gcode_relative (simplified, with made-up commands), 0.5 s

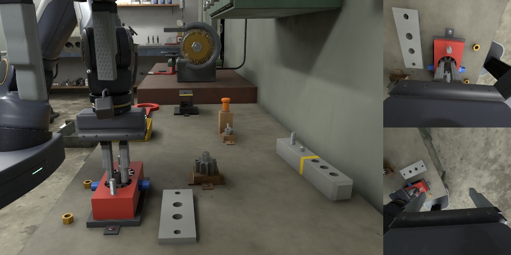R 530 -252 273, 0 0 -100, 0 -100 0, 110. L 453 -49 66, 0 0 -100, -96 -29 0, 15. Camera 722 -527 313, -25 93 -28, 97 26 -1

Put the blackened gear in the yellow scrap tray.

T2 G91 G1 X-1.7 Y1.5 Z47.8 A0.0 B0.0 C0.0 S0.4
